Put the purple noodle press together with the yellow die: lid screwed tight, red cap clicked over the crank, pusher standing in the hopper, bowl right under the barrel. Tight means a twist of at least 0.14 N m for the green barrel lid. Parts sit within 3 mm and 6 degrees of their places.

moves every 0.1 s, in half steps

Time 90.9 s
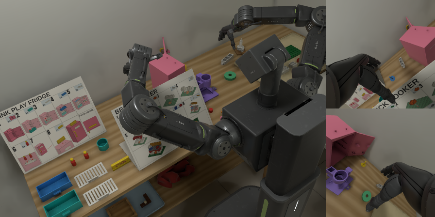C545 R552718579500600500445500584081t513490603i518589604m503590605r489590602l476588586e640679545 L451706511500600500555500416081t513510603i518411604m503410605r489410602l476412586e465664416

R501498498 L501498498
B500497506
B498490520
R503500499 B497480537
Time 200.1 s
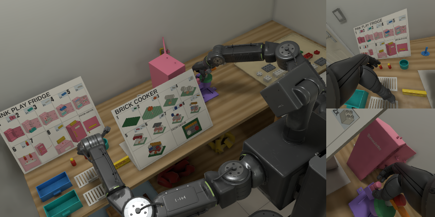C545 R515756562495600501418496558030t512518604i520560605m505561605r492534555l482533550e605699519 L406743449516594531589500455081t513510603i518411604m503410605r489410602l476412586e461715362

Lm501500500r500528499l501515506
Li502500500r501552479l504541500
Lm502500500r502547457l506552478
Lr500526460l504536462
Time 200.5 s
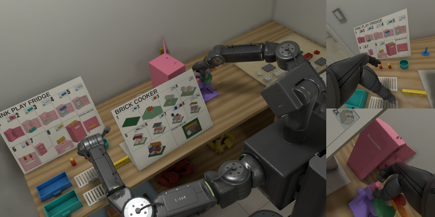C545 R515756562495600501418496558030t512518604i520560605m505561605r492534555l482533550e605699519 L406743449516594531589500455081t513510603i520411604m505410605r490466571l482463576e461715362

Lr500504477l501513467
Lr501500494l500500485
Lr501500498l500500495
R503492499 L502502501t500495501i500508501m500505500r501500497l501500497
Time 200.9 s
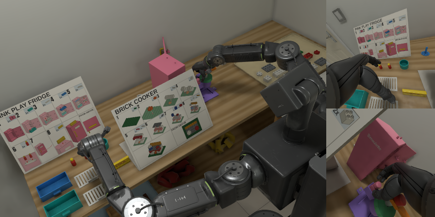C545 R515756562495600501418496558030t512518604i520560605m505561605r492534555l482533550e605699519 L406743449516594531589500455081t513510603i520412604m506411605r492467558l482467552e461715362

R503478499 L503514503503500499500t500490501m500510500
R514458490500504500500 L501530515510496497500t500492501i500506500m500505500
R536438470500514500500 L497546533518490496500t500495500i500503500m500505500
R561426452501520498500e562426488 L495554551528486493500t500492501i500505501m500504500r500500499
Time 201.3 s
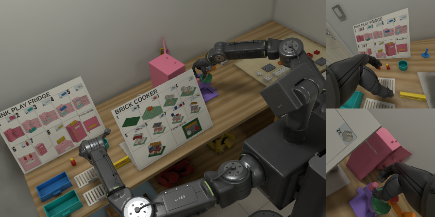C545 R518750559495600501421496561030t512518604i520560605m505561605r492534555l482533550e608696519 L405749452516592537591501458069t513501605i520420605m505419605r492467556l482467550e461716363

R582420435499524497500e579416481 L492554565533484490500t500499500i500501500m500501500
R593422429499522497500e589422476 L491550575538482488500m500501500
R597424424498516495500e594436474 L485546584538482488500e487524555
R600428421498510495500e599450471 L483544590540482489500e486526563
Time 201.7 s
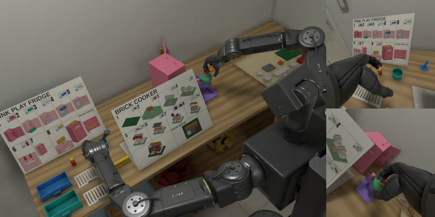C545 R533737548497600502428496570030t512518604i520560605m505561605r492534555l482533550e622682515 L403757466518581556594502467067t513500605i520421605m505421605r492467555l482467550e459720369

R602432419498504495500e602462470 L483544591540482489500
R603436417498498495500e607474467 L483544591542482489500
R606440416498490495500e609488468 L482546587542482489500
R606444414498484495500e611504467 L483550579537482490500
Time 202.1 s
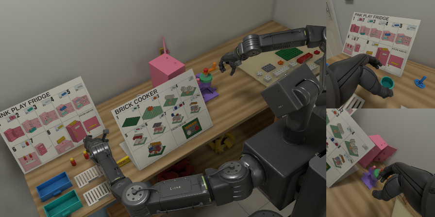C545 R547727536498600502428497570030t512518604i520560605m505561605r492534555l482533550e640677510 L400763479517567573597501476067t513500605i520421605m505421605r492467555l482467550e458725380

R609448413498478495500e612518465 L486560565533486490500
R608454415498474495500e608530464 L490562547524488493500
R606458416498472495500e602540464 L493554527514492496500
R592464426497474497500e586542467 L496538511
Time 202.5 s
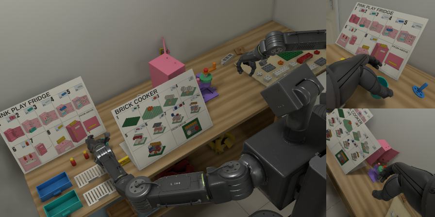C545 R566719521499600501419499558030t512518604i520560605m505561605r492534555l482533550e659681504 L397773489515554583598500482067t513500605i520421605m505421605r492467555l482467550e458732390

R571472442497482497500
R547482461
R526490480 L500502500
hold
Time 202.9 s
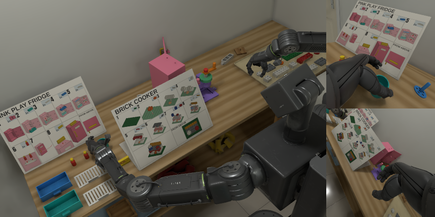C545 R574716515500600501415500553030t512518604i520560605m505561605r492534555l482533550e668686500 L397775489514553583599500483067t513500605i520421605m505421605r492467555l482467550e459734392

hold
hold
R501500496500498500500
hold
hold
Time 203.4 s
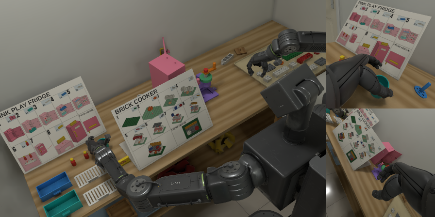C545 R574716514501600500415500553030t512518604i520560605m505561605r492534555l482533550e668687500 L397775489514553583599500483067t513500605i520421605m505421605r492467555l482467550e459734392

R503498499
hold
L503498499
L503506499502500501500
L502514501
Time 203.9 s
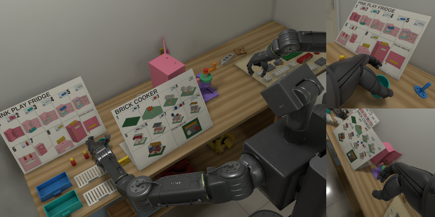C545 R574715514501600500415500553030t512518604i520560605m505561605r492534555l482533550e668687500 L397776489514553583599500483067t513500605i520421605m505421605r492467555l482467550e459734392

L502530501
L500542500
L502542501
L501534498
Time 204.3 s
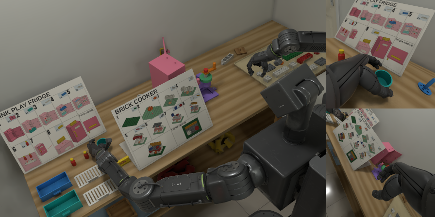C545 R574715514501600500415500553030t512518604i520560605m505561605r492534555l482533550e668687500 L397782490514553584599500483067t513500605i520421605m505421605r492467555l482467550e461739394

L503520499
hold
hold
Lt500498500i500503500m500502500
Lt500495500i500506500m500505500
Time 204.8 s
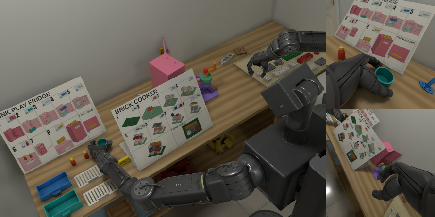C545 R574715514501600500415500553030t512518604i520560605m505561605r492534555l482533550e668687500 L397784490514553584599500483066t513500605i520422605m505421605r492467555l482467550e462742395

Lm500505500
Lt500495500i500506500m500505500
Lt500495500i500506500m500505500
Li500505500m500505500
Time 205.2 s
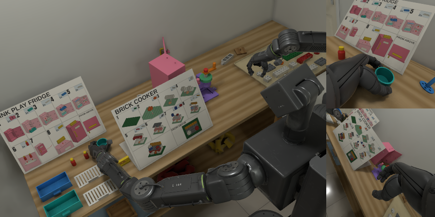C545 R574715514501600500415500553030t512518604i520560605m505561605r492534555l482533550e668687500 L397784490514553584599500483053t513494605i520429605m505428605r492467555l482467550e462742395

Lt500496500i500505500m500505500
Lt500501500i500501500m500505500
Lm500505500
Lt500496500i500502500m500501500
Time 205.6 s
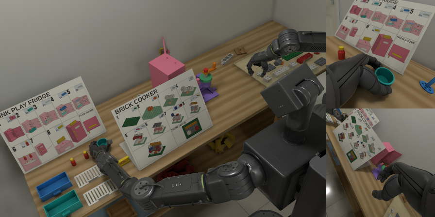C545 R574715514501600500415500553030t512518604i520560605m505561605r492534555l482533550e668687500 L397784490514553584599500483049t513494605i520432605m505433606r492467555l482467550e462742395

Lt500489500i500504500m500501500r500499498l500500498
Lt500487499i500504500m500502499r500500497
Lt500489499i500505500m500504499l501500498
L501490498m500505499r500500498l501500498
L501484498t501491500r500500498
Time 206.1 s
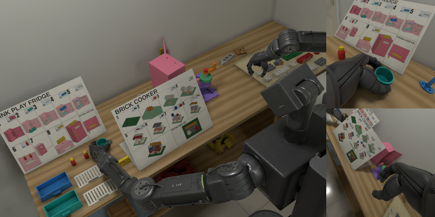C545 R574715514501600500415500553030t512518604i520560605m505561605r492534555l482533550e668687500 L397784490514553584599500483047t513491604i520432606m505431605r492466552l483467548e461742395

L503478499i499506499r500500498l500500498
L503476499
L503480499r500500498l500500498
hold
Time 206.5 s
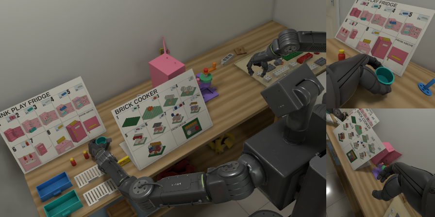C545 R574715514501600500415500553030t512518604i520560605m505561605r492534555l482533550e668687500 L397781490514553584599500483047t513492605i520433605m506432605r492467550l482467545e460739394

hold
Lt501490499i500505500r499499498l500499499
hold
hold
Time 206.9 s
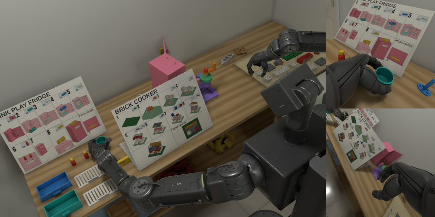C545 R574715514501600500415500553030t512518604i520560605m505561605r492534555l482533550e668687500 L397780490514553584599500483047t513492605i520432605m506432605r492466548l482466544e460739394

L503484499
L503466499r500499499l500499499
L504432499
L506402502
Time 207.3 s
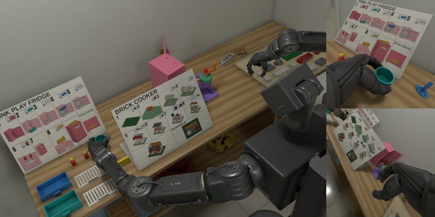C545 R574715514501600500415500553030t512518604i520560605m505561605r492534555l482533550e668687500 L397776490514553584599500483047t513492605i520432605m506432605r492465547l482465543e459735392

R503500499 L511378506e485436478
L513366511
L517360517
L524360523
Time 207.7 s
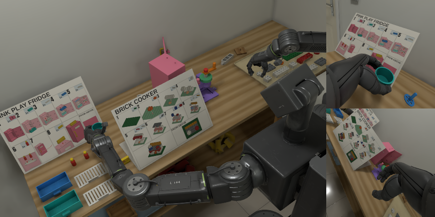C545 R574716514501600500415500553030t512518604i520560605m505561605r492534555l482533550e668687500 L398755491514553584599500483047t513492605i520432605m506432605r492465547l482465543e457726389

L532364530
L538368537
L548374544
L558382552e499458534
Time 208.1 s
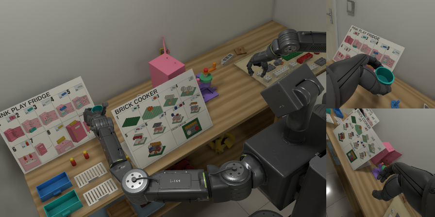C545 R574716514501600500415500553030t512518604i520560605m505561605r492534555l482533550e668687500 L404734497514553584599500483047t513492605i520432605m506432605r492465547l482465543e457719391

L572394559
L586410564
L600432565
L613450565
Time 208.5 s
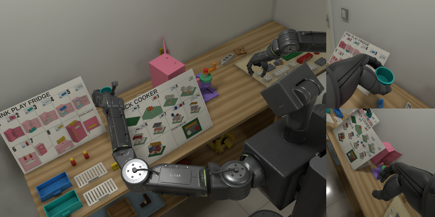C545 R574716514501600500415500553030t512518604i520560605m505561605r492534555l482533550e668687500 L416718508514553584599500483047t513492605i520432605m506432605r492465547l482465543e457713397

L623466560e507484541
L628478553
L626480546
L617476541
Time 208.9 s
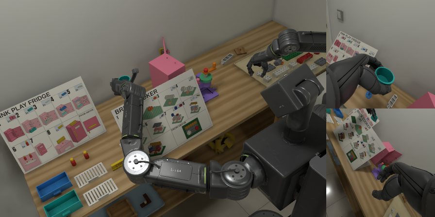C545 R574716514501600500415500553030t512518604i520560605m505561605r492534555l482533550e668687500 L437714517514553584599500484047t513492605i520432605m506432605r492465547l482465543e458711403

L589472531
L560474521
L532482511
hold
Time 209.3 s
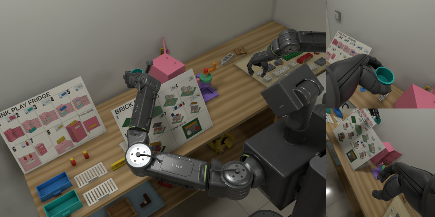C545 R574716515501600500415500553030t512518604i520560605m505561605r492534555l482533550e668687500 L449710522514553584599500484047t513492605i520432605m506432605r492465547l482465543e460710409

hold
hold
L501498498
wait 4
L499498497
hold
hold
hold
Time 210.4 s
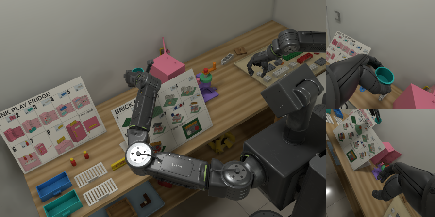C545 R574716514501600500415500553030t512518604i520560605m505561605r492534555l482533550e668687500 L449709522514553584599500483047t513492605i520432605m506432605r492465547l482465543e460710409

B500499500
B498491500
B494476500
B491461501
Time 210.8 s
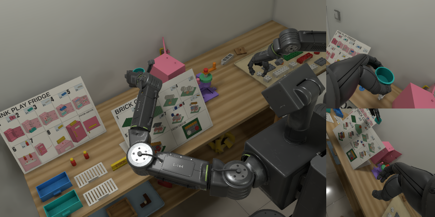C545 R577715515501600501415501553030t512518604i520560605m505561605r492534555l482533550e672687501 L451710523514553584599500483047t513492605i520432605m506432605r492465547l482465543e464710411

B490454501
B491456500
B493466500
B496482501
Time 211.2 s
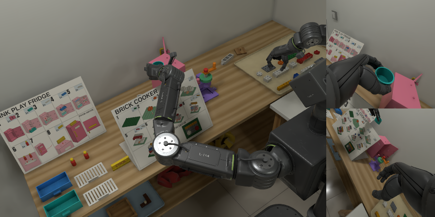C545 R597716523500600500415500552030t512518604i520560605m505561605r492534555l482533550e689687508 L472709531514553584599501483047t513492605i520432605m506432605r492465547l482465543e481710417

L486504491
hold
hold
hold
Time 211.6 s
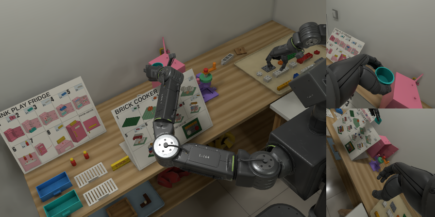C545 R595715522501600500415501552030t512518604i520560605m505561605r492534555l482533550e690687509 L470710530514553584599500484047t513492605i520432605m506432605r492465547l482465543e482710417

hold
hold
hold
hold
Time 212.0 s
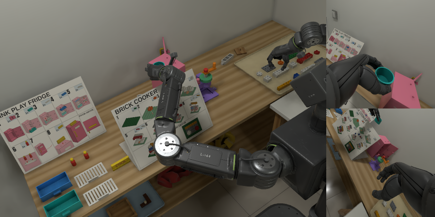C545 R597716523500600500415500552030t512518604i520560605m505561605r492534555l482533550e690687509 L471709530514553584599500484047t513492605i520432605m506432605r492465547l482465543e482710417

Le501516509
L503498499e502538513
Re500498500 Le505556523
Le508564524
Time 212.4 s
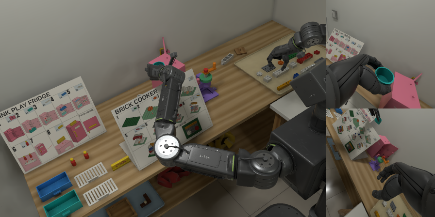C545 R597716523500600500415500552030t512518604i520560605m505561605r492534555l482533550e690687509 L472709530514553584599500483047t513492605i520432605m506432605r492465547l482465543e482714419

Le513568530
Le518570534
L508496496500502500500e517558529
L518492496500506500500
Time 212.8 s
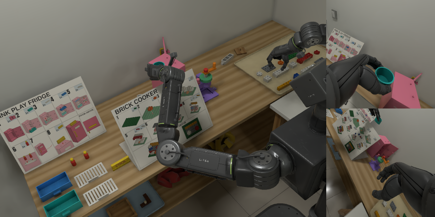C545 R596716523501600500415500552030t512518604i520560605m505561605r492534555l482533550e690687508 L472709530514553584599500483047t513492605i520432605m506432605r492465547l482465543e485725424

L544490494500514500500
L576488495502524501500
L603496496502532501500
L620504495500538500500
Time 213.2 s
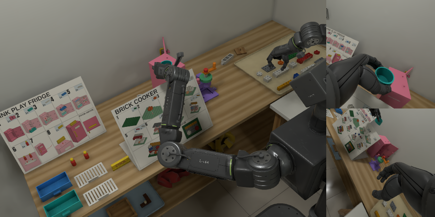C545 R597716523501600500415500552030t512518604i520560605m505561605r492534555l482533550e690687508 L482708530523553582596501472047t513492605i520432605m506432605r492465547l482465543e485727424

L630516499500538500500
L630526503500534500500e509518512
L629538507500528500500
L628550511501524498500
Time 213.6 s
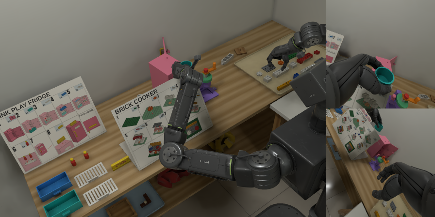C545 R597716523501600500415500552030t512518604i520560605m505561605r492534555l482533550e690687509 L504712530538553576589501454047t513492605i520432605m506432605r492465547l482465543e487731426

L622562515
L616572519499510497500
L605584522498502499500
L595594525500494500500e543552540
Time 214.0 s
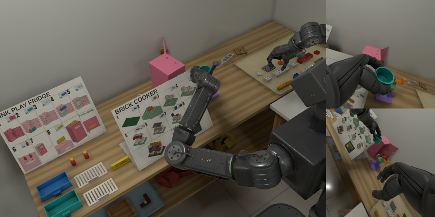C545 R597716523501600500415500552030t512518604i520560605m505561605r492534555l482533550e690686509 L523723533543553573586500449047t513492605i520432605m506432605r492465547l482465543e492738432

L581606528500486500500e549558541
L569612533500478500500e558562541
L555618536500470500500e566564542
L544620539500464500500e574564543
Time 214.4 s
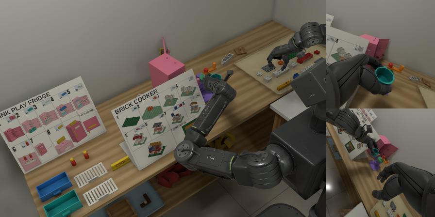C545 R597716523501600500415500552030t512518604i520560605m505561605r492534555l482533550e690687508 L535742539535553577591500458047t513492605i520432605m506432605r492465547l482465543e501748439

L532620537500458500500e577560540
L521612537503456499500e612592531
L509606535500454500500e633600521
L499604534500454500500e636588518
